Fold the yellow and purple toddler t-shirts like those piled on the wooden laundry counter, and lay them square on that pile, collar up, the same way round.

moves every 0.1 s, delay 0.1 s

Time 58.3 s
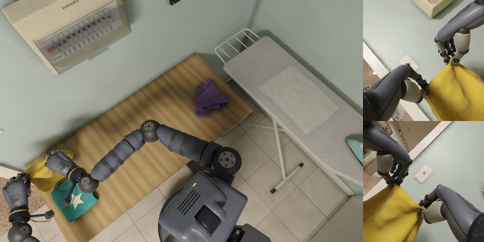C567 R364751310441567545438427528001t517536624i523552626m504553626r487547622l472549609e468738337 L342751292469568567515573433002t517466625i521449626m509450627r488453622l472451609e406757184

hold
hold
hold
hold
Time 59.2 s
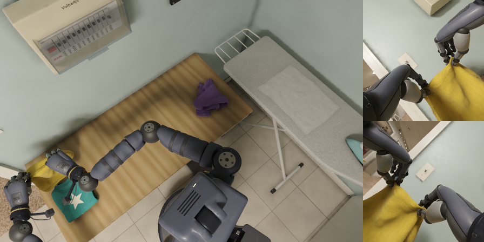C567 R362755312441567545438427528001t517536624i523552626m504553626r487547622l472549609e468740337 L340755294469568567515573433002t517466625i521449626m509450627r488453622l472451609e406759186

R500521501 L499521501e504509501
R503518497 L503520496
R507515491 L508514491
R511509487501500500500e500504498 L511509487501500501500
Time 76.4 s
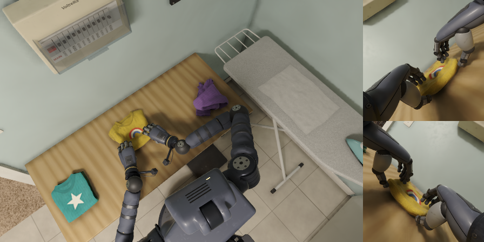C567 R457805356451581533429441539041t515518624i521575625m504574625r487572622l472574610e568765369 L434805338478581555523559422041t515482624i521425625m504428625r487425622l472426610e435804216

R501489498 L501490498
R500485500 L499485501
R498483502 L498483502
R498488502e497491504 L499488502
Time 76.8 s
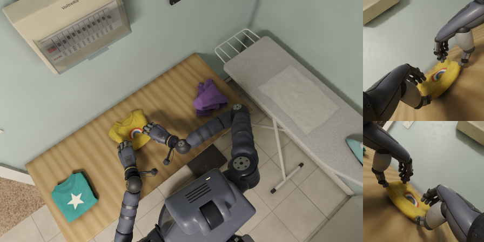C567 R457801355451581533429441539041t515519624i521574625m504575625r487575621l473577609e568764370 L434801337478581555523559422041t515481624i521425625m504425625r487425621l473423610e433804217

hold
hold
hold
Le496497500
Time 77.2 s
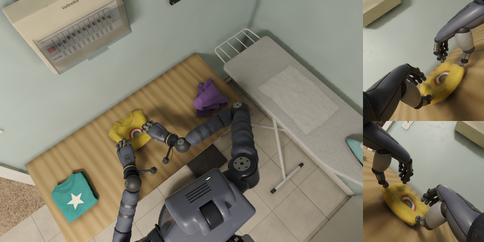C567 R456798356451581533429441539040t515519624i521574625m504575625r487575621l473577609e568761371 L434798337478581555523559422041t515481624i521425625m504425625r487425621l473423610e432803219

Le482489500
Le468480501
L500500500e464475503
Le465473505
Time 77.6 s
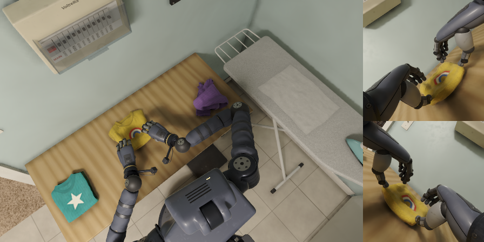C567 R456798356451581533429441539040t515519624i521574625m504575625r487575621l473577609e568761371 L434798338478581555523559422041t515481624i521425625m504425625r487425621l473423610e425799219

Le467471506
Le470470508
Le472470509
Le475470510
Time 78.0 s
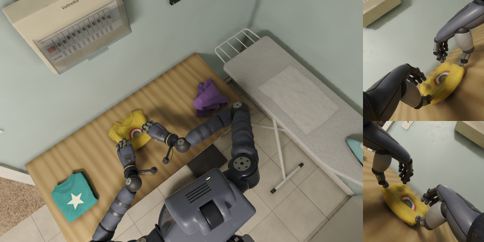C567 R456798356451581533429441539040t515519624i521574625m504575625r487575621l473577609e568761371 L434798338478581555523559422041t515481624i521426625m504425625r487425621l473423610e411786222

Le477470511
Le479469512
Le482469513
Le484468514
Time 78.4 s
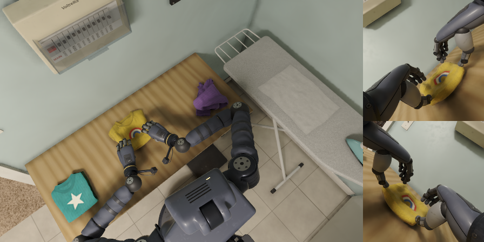C567 R456798356451581533429441539040t515519624i521574625m504575625r487575621l473577609e568761371 L434798338478581555523559423041t515481624i521426625m504425625r487425621l473423610e401774227

L500500500e488474512
Le494487506
hold
hold
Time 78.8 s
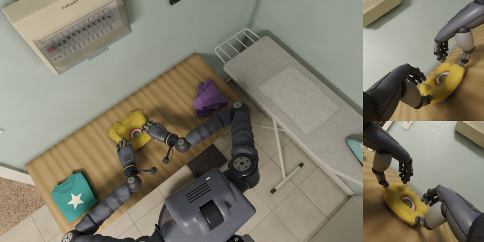C567 R456798356451581533429441539040t515519624i521574625m504575625r487575621l473577609e568761371 L434798338478581555523559422041t515481624i521426625m504425625r487425621l473423610e396764231

hold
R499492507495503496500 L495492504495498496500
R498484514491505492500 L490484508490495493500
R496483518489505490500 L486483511488494492500
R494488521489506490500 L484488512488494492500
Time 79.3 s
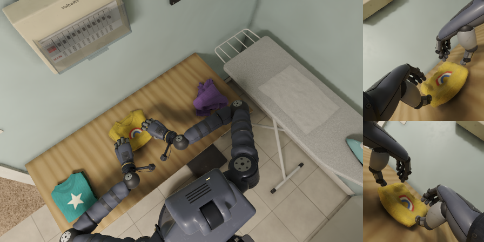C567 R456794359457585529427448545040t515519624i521574625m504575625r487575621l473577609e566757372 L431794339481585548529552419041t515481624i521426625m504425625r487425621l473423610e395760234

R492490524490506490500 L481491513489495492500
R491492525490506490500 L479493515489495492500e497479516
R490495527489506490500e485480505 L477495517488494492500
R488498530489505490500e484482504 L476497518488494492500
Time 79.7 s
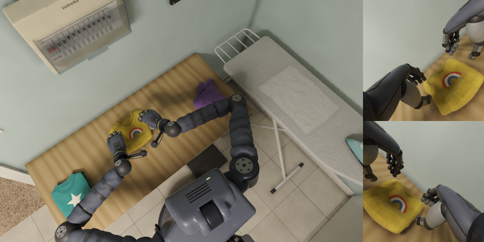C567 R454791368473595518425468558040t515519624i521574625m504575625r487575621l473577609e561749375 L424791344488594531540533415041t515481624i521426625m504425625r487425621l473423610e393752241

R486503534491504489500e478486502 L474502520487495493500
R483507536492504488500e471490500 L471506522486497495500
R481510538493503488500e467493498 L468510524486497496500
R481511536495502489500e467496496 L469512524488497497500
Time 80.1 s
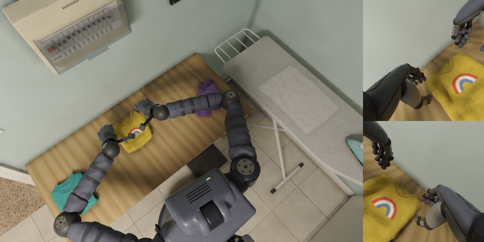C567 R448792382490599505426489567040t515519624i521574625m504575625r487575621l473577609e552742376 L413791352497599512549512414041t515481624i521426625m504425625r487425621l473423610e395745250

R489508523497501494500e479498497 L481509515493499498500
hold
L500499499
hold
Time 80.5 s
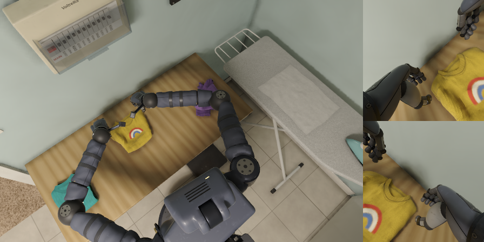C567 R443795392500600499427501568040t515519624i521574625m504575625r487575621l473577609e542741375 L404795358500600499551499414041t515481624i521426625m504425625r487425621l473423610e397743258

R500500500
hold
hold
L500501500
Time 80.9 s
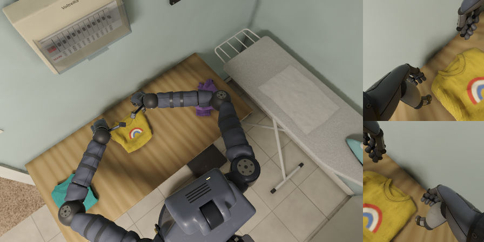C567 R443795392500600500427500568040t515519624i521574625m504575625r487575621l473577609e543741375 L404795358500600500551500414041t515481624i521426625m504425625r487425621l473423610e397744258

hold
hold
hold
R496506503499500499500 L498505504499499499500
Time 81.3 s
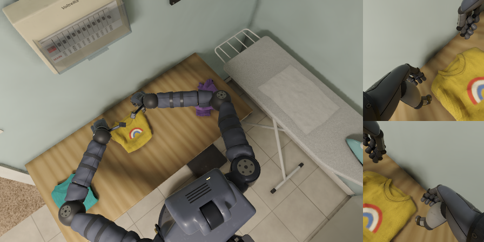C567 R443795392500600500427500568040t515519624i521574625m504575625r487575621l473577609e543741375 L404795358500600500551500414041t515481624i521426625m504425625r487425621l473423610e398744258

R492511506499500498500 L497511508498499499500
R490514507498500497500 L497514509497500499500
R491514506498500498500 L497515508497501498500
R494514504498500498500 L498515506497500498500
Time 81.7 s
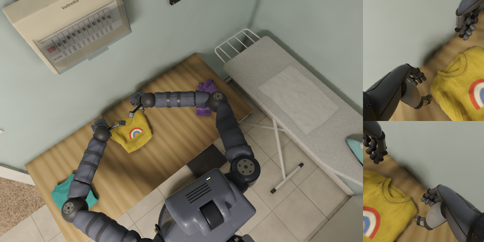C567 R441799394503600498427503568040t515519624i521574625m504575625r487575621l473577609e538743374 L403799361501600497551497414041t515481624i521426625m504425625r487425621l473423610e399745261

R496515503498500498500 L499515504498500499500
R498516501 L500516502
R500517500 L500516500
R500517500 L500516500
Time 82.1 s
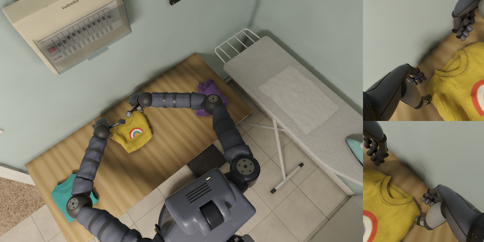C567 R439805395505600495427507568040t515519624i521574625m504575625r487575621l473577609e534746372 L403806363503600494551493414041t515481624i521426625m504425625r487425621l473423610e402748264

R500516500 L500515500
R500509500 L500509500
L500504499
L500502499
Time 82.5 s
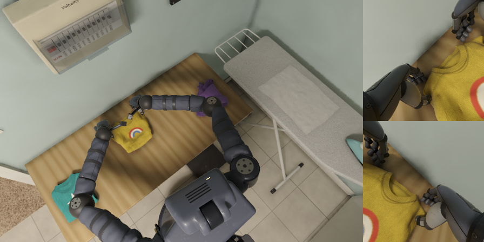C567 R439812395505600495427507568040t515519624i521574625m504575625r487575621l473577609e534749371 L403811363503600494551493414041t515481624i521426625m504425625r487425621l473423610e403751265

hold
R500501500
hold
hold
hold
Rt500501500 Lt500499500
hold
Li500500501
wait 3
R501501499t500503500i500497500m500497500r500497500l500496500 L501503498t500497500i500505500m500503500r500503500l500502500
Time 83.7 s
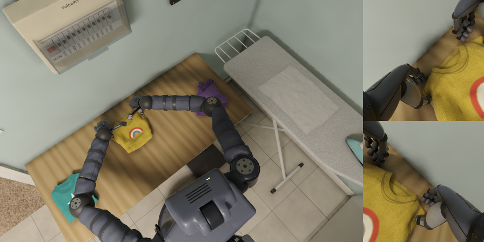C567 R439812395505600495427507568040t515520624i521574625m504575625r487575621l473577609e534749371 L403811363503600495551494414040t515481624i521426626m504425625r487425621l473423610e403751265

R502502498t500505500i500496500m500495500r500495500l500495500 L501504497t500495500i500507499m500504500r500504500l500504500
R502503498i500496500l500495500 L502505496i500508499m500504500r500504500
R502503498t500504500i500496500m500495500r500495500l500495500 L502505496t500496500i500507499m500504500r500504500l500504500
R502503497t500504500i500496500m500495500r500495500l500495500 L502505497t500496500m500504500r500504500l500504500
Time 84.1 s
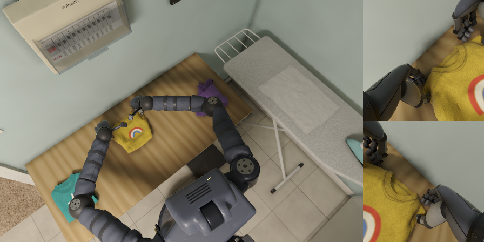C567 R440812394505600495427507568032t515524624i521571625m504570625r487570621l473572609e535749371 L403812362503600495551494414031t515476624i521433625m504429625r487429621l473426610e402751264

R502503497i500496500m500495500r500495500l500495500 L502504497t500497500i500504500m500504500r500504500l500504500
R502503497t500503500i500496500m500495500r500495500l500495500 L502504496t500497500i500503500m500504500r500504500l500505500
R502503497t500503500i500496500m500495500r500495500l500495500e501496502 L502504497t501497500i500504500m500504500r500504500l500505500
R502503497t500503500i500496500m500495500r500495500l500495500e502498501 L502504497i500504500m500504500r500504500l500506500
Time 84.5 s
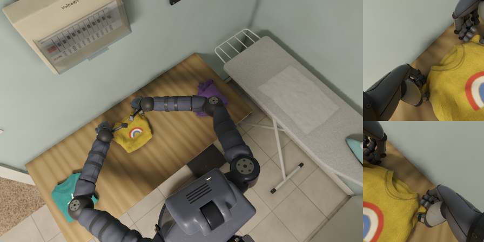C567 R441812393505600495427507568021t514529624i521566625m504564625r487564621l472565609e536749372 L404812361503600494551494414021t514471624i521437625m504434625r487434621l472432610e402752263

R502503498t501502501i500496500m500495500r500495500l500495500e502499501 L502504496t501498501m500504501r500504500l500506500
R502503498t501502501i500496500m500495500r500495500l500495500e503502500 L502504496i500504500m500504500r500504500l500506500
R502503497t501502501i500495500m500495500r500495500l500495500e503503500 L502504497t501499501i500505500m500505500r500504500l500506500
Rt501503500i500495500m500495500r500495500l500495500e501501500 L502505498t501498501i500505500m500505500r500504500l500506500
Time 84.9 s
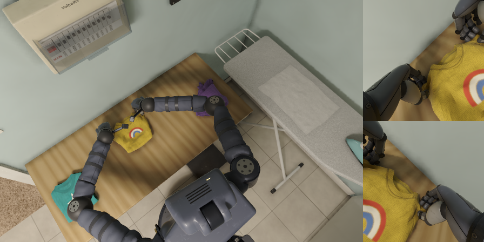C567 R441812392505600495427507568011t514534624i521561625m504558625r487558622l472559609e537748372 L405812359503600494551494414012t514466624i521441625m504439625r487439621l472439610e401752262

Rt501504500i500495500m500495500r500495500l500495500 Lt501498501i500506500m500505500r500504500l500506500
Ri500494500m500494500r500495500l500495500 Lt501497501i500506500m500505500r500504500l500506500
Rt501504500i500494499m500494499r500495500l500495500 Lt501496501i500507500m500505500r500504500l500506500
Rt501505500i500493499m500493499r500495500l501496500 Lt501495500i500508498m500505500r500505500l500505499
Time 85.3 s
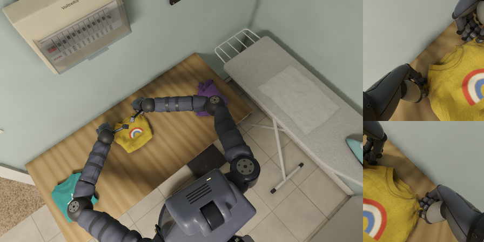C567 R442812391505600495427507568004t514536624i521557626m504553626r487551622l472553609e537748372 L406811359503600495551494414004t514464625i521445626m504445626r487444621l472447610e401752262

Rt500502500i500493499 Lt501493500m500506500r500505500
R500504500t500501499i500494499 Lt501497499i500504499m500506499r500505500
Ri500494499l500499500 Lt502490497i499505498m500503498r500505500
Rt501512497i499495498m500496498 Lt504476491i498512495m500506496
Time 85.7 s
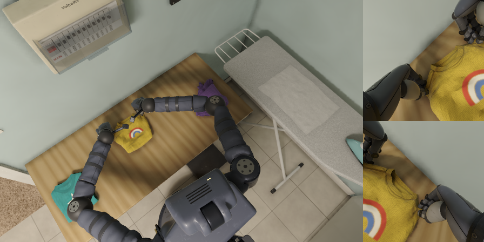C567 R442811391505600495427507568000t515535625i521552626m504549626r487547622l473549609e537748372 L406811359503600495551494414000t513463626i521450625m504450626r487450622l472451609e401752262

Rt503525491i499489495m501493496 Lt505464484i498518491m501508495
Rt504535484i498484492m501490494 Lt506461481i498520490m501509495
Rt505536482i498482491m501489493
hold
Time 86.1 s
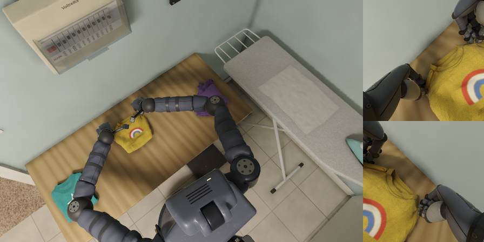C567 R442811391505600495427507568000t515537625i522551626m503550626r487547622l472549609e537748372 L406811359503600495551494414000t513461625i521450626m505449626r487453621l472451609e401752262

hold
Rm503490495
R499503501i498481491 L499505500
R501494499501500501500 L500496498501500501500
R503482497503499503500 L502484496503501502500e492490490
R504473494504499504500 L505475494505501503500
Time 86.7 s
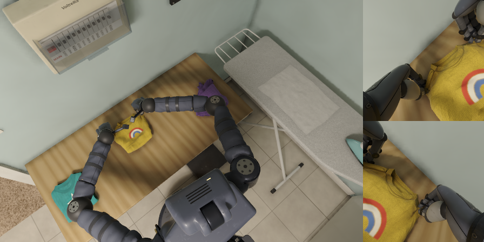C567 R442811391504600496427506568000t515540624i521552626m502549626r487547622l472549609e538748373 L406811359503600495551494414000t513460625i522450626m505448626r487453621l472451609e401751261

R507470491504499504500 L507472491505501503500
R508472489504499504500 L508472489505501502500
R509475489503499504500 L508475489504501502500
R510477487503499503500e516489504 L510477488503501502500
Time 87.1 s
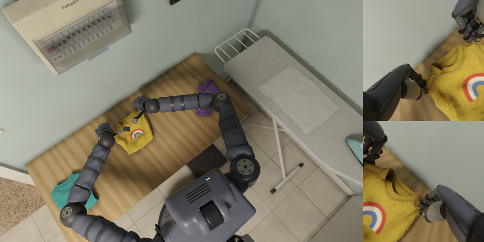C567 R444799388498600502426497567000t515540624i521552626m502549626r487547622l472549609e544744375 L408800356498600502550503413000t513460625i522450626m505448626r487453621l472451609e397747256

R512477485502499503500e514489503 L512478486503501502500
R513478484502499503500e517490503 L512479484504501502500
R514480483503499503500 L513480483504501502500
R515483482503498502500 L514481483503502501500
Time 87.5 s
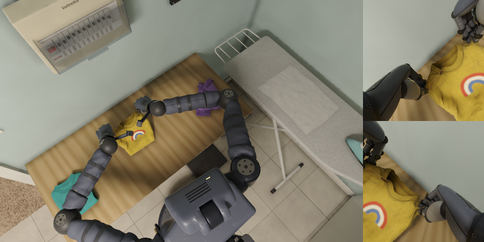C567 R449789382493600506425491566000t515540624i521552626m502549626r487547622l472549609e551740376 L413790350495600508548509413000t513460625i522450626m505448626r487453621l472451609e394744250

R515483482502498502500 L514482483503502501500
R516484481501498503500 L514484482503502501500
R517485480502498503500 L515485481502502502500e496492489
R517487479502498502500 L516486480502502501500
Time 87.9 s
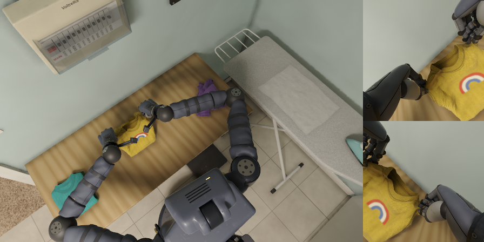C567 R456782374489599509424485563000t515540624i521552626m502549626r487547622l472549609e558738377 L419782343493599513546515412000t513460625i522450626m505448626r487453621l472451609e392742244

R516490479501498502500 L516488480503503501500
R511494486501498501500 L510493486
R504498494 L504498494
hold
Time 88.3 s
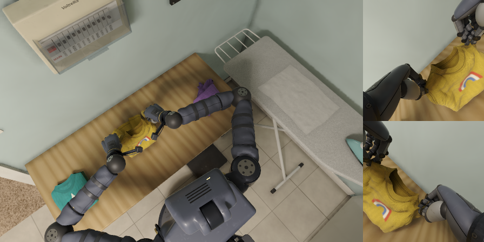C567 R462777366485598512423481560000t515540624i521552626m502549626r487547622l472549609e564737377 L425777335492598517542519411000t513460625i522450626m505448626r487453621l472451609e391740239

hold
R500500500
hold
L501499500
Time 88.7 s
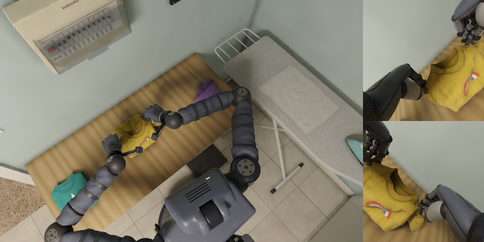C567 R462777366485598511422482560000t515540624i521552626m502549626r487547622l472549609e564737377 L425777335492598517542519411000t513460625i522450626m505448626r487453621l472451609e391740239

L501498500
R500499500
hold
R501500499
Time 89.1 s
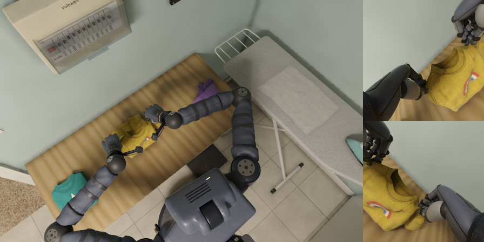C567 R462777366485598511422482560000t515540624i521552626m502549626r487547622l472549609e564737377 L425777335492598517542519411000t513460625i522450626m505448626r487453621l472451609e391740239

hold
hold
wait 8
L500501499
R500500500e500495500 Le500497499
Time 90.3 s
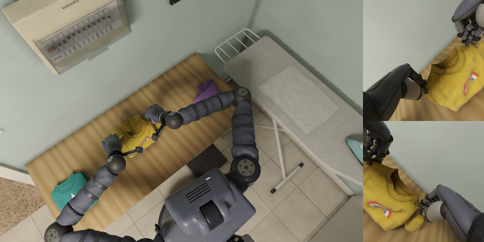C567 R462777366485598511422482560000t515540624i521552626m502549626r487547622l472549609e564737377 L425777335492598517542519411000t513460625i522450626m505448626r487453621l472451609e391740239

Re500493500 Le501494500
R500500500e500493499 Le501493500
Re500494499 Le501493500
Re500493499 Le501493500
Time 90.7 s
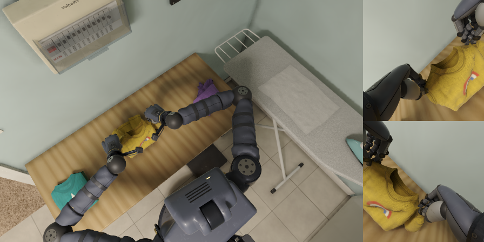C567 R462777366485598511422482560000t515540624i521552626m502549626r487547622l472549609e564735377 L425777335492598517542519411000t513460625i522450626m505448626r487453621l472451609e391738239

Re500493499 Le501494499
Re500493499 Le502493499
Re500492498 Le502492499
Re500490498 Le502490499
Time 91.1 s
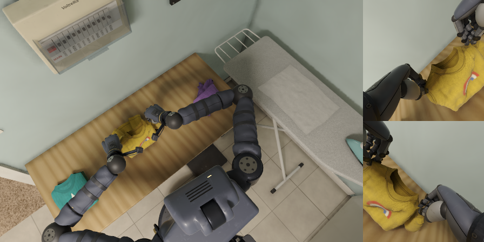C567 R462777366485598511422482560000t515540624i521552626m502549626r487547622l472549609e564731376 L425777335492598517542518411000t513460625i522450626m505448626r487453621l472451609e391735239

Re500489498 Le502489499
R500500500e500489498 Le502489500
Re500490498 L501500500e502490500
Re500491498 Le502491500
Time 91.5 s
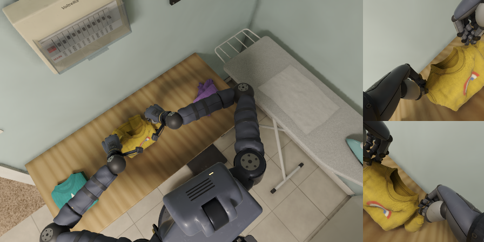C567 R462777366485598511422481560000t515540624i521552626m502549626r487547622l472549609e564727376 L425777335492598517542518411000t513460625i522450626m505448626r487453621l472451609e392730238

R500499500e500493499 L500499500e502494499
Re500496499 Le501496499
hold
hold
